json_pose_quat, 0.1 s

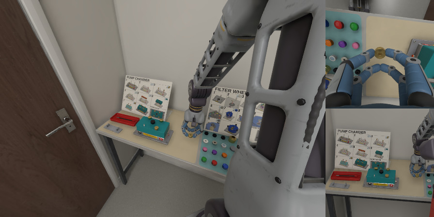R 653 -115 114, 1 -1 -100, 54 84 0, 19, tips 18 -16 147, 18 18 146, -18 6 142, -18 -4 142. Base. Head -18 33. Camera 296 162 541, 80 -26 -54, -31 -95 0
{"arm": {"position": [0.653, -0.115, 0.114], "rotation": [0.006, 0.281, 0.960, -0.003], "gripper": 0.019, "thumb": [0.018, -0.016, 0.147], "index": [0.018, 0.018, 0.146], "middle": [-0.018, 0.006, 0.142], "ring": [-0.018, -0.004, 0.142]}, "base": [0.000, 0.000, 0.000], "head": [-0.319, 0.574]}

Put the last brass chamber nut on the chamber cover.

{"arm": {"position": [0.678, -0.078, 0.132], "rotation": [0.001, 0.130, 0.992, -0.002], "gripper": 0.004, "thumb": [0.018, 0.001, 0.139], "index": [0.018, -0.007, 0.136], "middle": [-0.018, -0.005, 0.137], "ring": [-0.018, 0.007, 0.136]}, "head": [-0.316, 0.574]}
